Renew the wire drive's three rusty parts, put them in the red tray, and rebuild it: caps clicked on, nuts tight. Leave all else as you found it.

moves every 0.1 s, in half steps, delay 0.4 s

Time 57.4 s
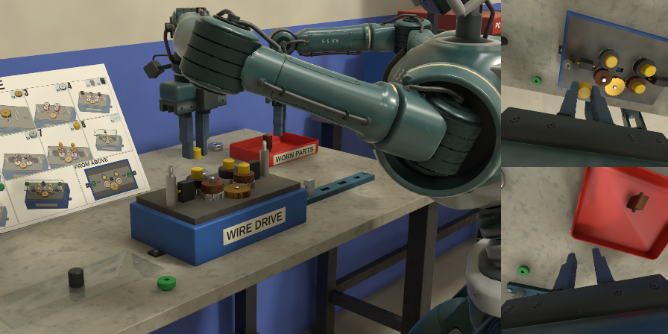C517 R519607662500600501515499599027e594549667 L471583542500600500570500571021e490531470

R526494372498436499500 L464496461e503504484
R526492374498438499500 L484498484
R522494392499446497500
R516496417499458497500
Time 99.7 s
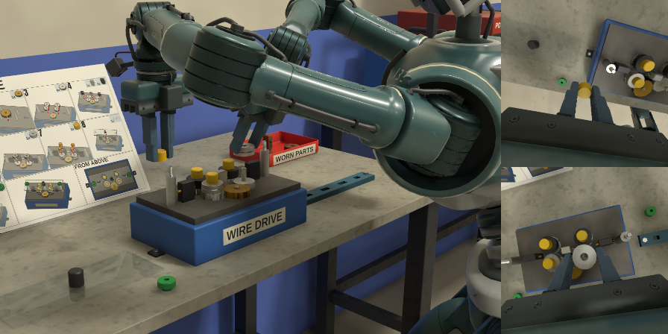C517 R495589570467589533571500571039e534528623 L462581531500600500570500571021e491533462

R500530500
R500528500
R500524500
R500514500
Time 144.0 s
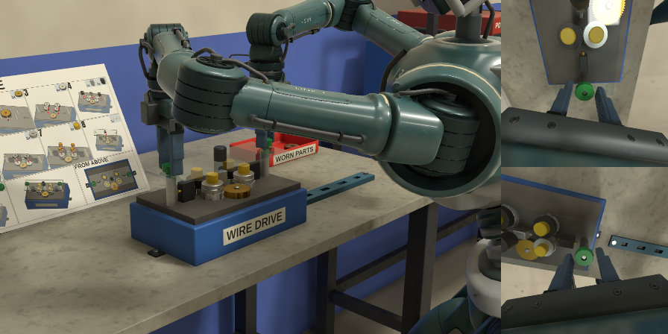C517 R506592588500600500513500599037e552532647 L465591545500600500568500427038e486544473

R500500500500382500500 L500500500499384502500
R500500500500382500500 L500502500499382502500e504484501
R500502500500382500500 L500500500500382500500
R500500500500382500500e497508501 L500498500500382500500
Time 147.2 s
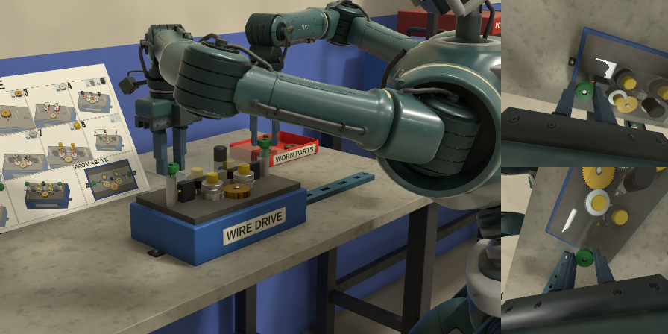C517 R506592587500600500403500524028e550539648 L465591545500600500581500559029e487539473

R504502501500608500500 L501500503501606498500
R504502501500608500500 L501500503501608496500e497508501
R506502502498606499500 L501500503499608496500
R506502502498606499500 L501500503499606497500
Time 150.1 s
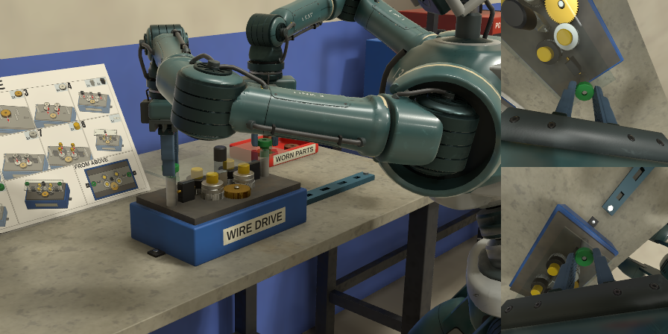C517 R506592587499600500599500512028e553525645 L465591545500600500486500401028e485545473

L501500503501566498500
L501500503502566501500
L501500503502550501500
L501500503500524500500
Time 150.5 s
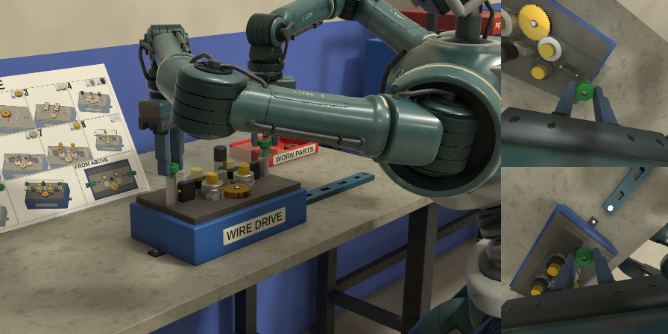C517 R506592587499600500599500511028e553525644 L465591545500600500443500418030e485546474

hold
hold
R500500500500500500500
hold
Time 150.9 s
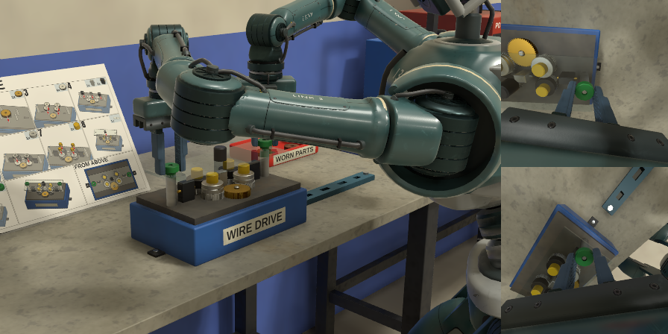C517 R506592587500600500599500511028e553525644 L465591545500600500416500446029e485548474

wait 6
R500500500500500500518 L502500501500502500517
hold
hold
L500500500
hold
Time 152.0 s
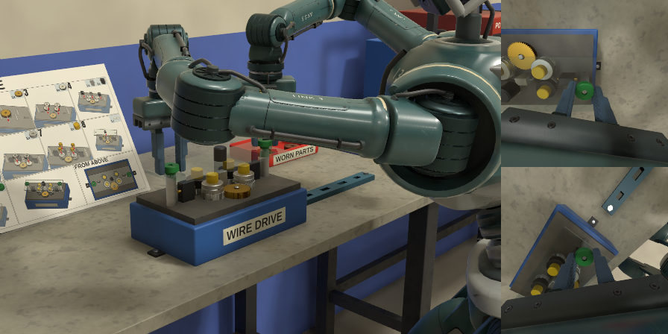C517 R506592587500600500599500511028e553525644 L465591545500600500416500446029e485548474

R502480501500502500500 L500480500
R503454503500502500534 L500452500500500500534
R515426500 L502424488
R532408498 L502406467
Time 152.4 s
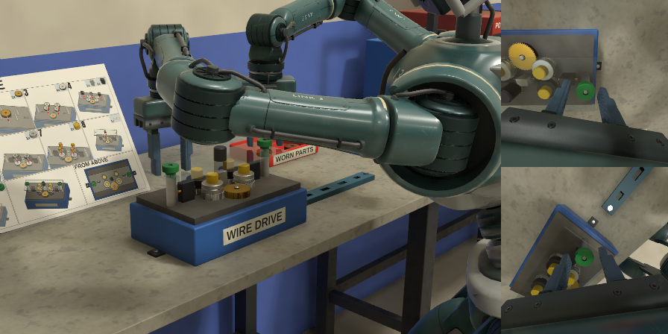C517 R506592587500600500599500511046e553525644 L465591545500600500415500447046e485548474

R561416492 L505416439e515464454
R589442491 L509440413e519476428
R589464491501500498500 L509464413e522484425
R569480493 L507478431e523482440
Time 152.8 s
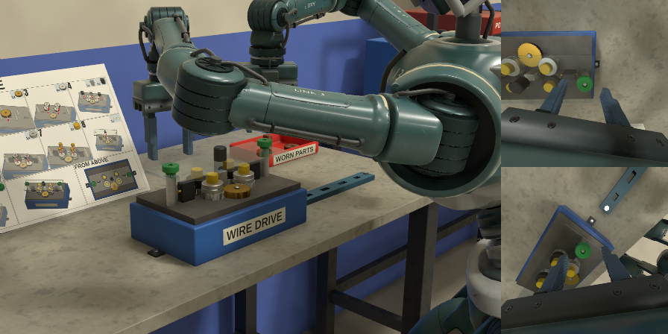C517 R508580587499600500599501510065e558519644 L465579543500600500415500447064e486541473

R539492496 L504488461e515486465
R515498500 Le506494487
hold
R500502500 L500502500
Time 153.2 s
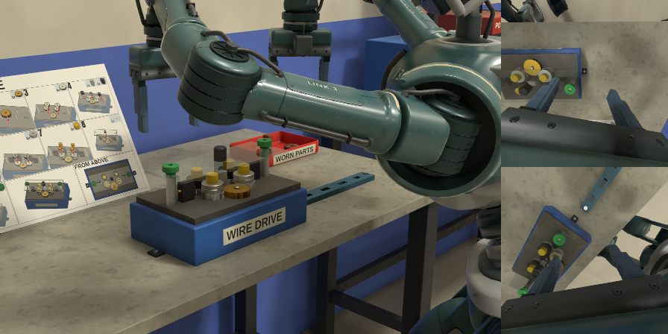C517 R525567586499600500599501510080e569515647 L467567526499600500415500447080e491537458

hold
hold
hold
hold
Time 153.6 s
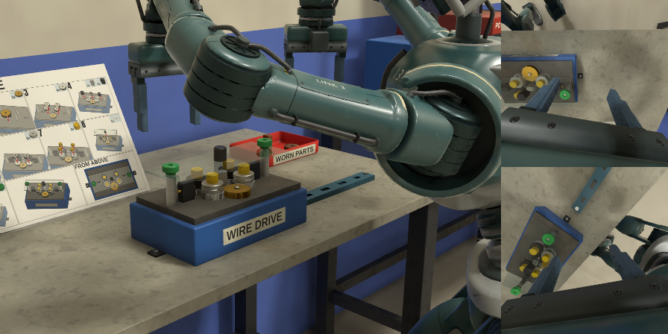C517 R528567585500600500599500510080e570515648 L467566523500600500415500447080e492536456

hold
hold
hold
hold
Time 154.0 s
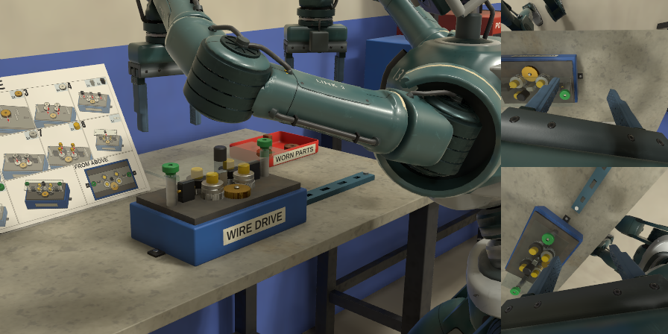C517 R529567585500600500599500510080e570515648 L468566523500600500415500447080e492536456

hold
hold
hold
hold
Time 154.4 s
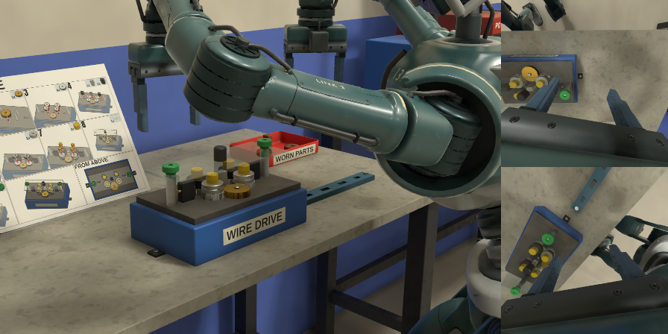C517 R529567585500600500599500510080e570515648 L468566523500600500415500447080e492536456

done
